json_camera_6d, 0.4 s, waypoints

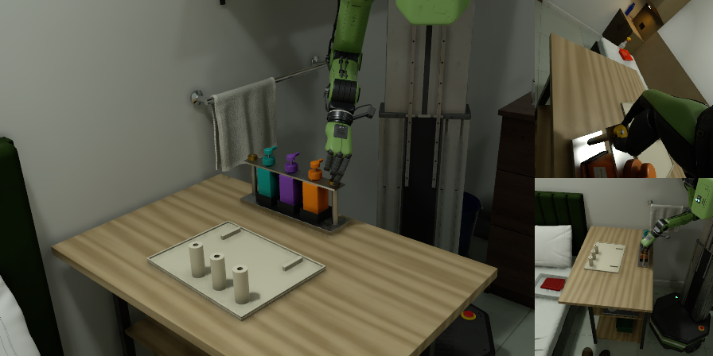R 170 2 1502, -19 90 39, -2 39 -92, 11, tips 16 29 124, 15 65 125, 7 44 68, -10 40 60. Base. Camera 1505, -5 -92 -40
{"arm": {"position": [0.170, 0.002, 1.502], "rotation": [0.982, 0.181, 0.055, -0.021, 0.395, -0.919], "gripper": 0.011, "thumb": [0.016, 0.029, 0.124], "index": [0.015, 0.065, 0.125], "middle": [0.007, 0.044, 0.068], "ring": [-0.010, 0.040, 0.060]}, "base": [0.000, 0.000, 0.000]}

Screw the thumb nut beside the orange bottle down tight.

{"arm": {"position": [0.170, 0.001, 1.502], "rotation": [0.972, 0.135, -0.194, -0.232, 0.393, -0.890], "gripper": 0.000, "thumb": [0.017, 0.051, 0.116], "index": [0.019, 0.043, 0.117], "middle": [0.007, 0.044, 0.064], "ring": [-0.010, 0.041, 0.057]}, "base": [0.000, 0.000, 0.001]}
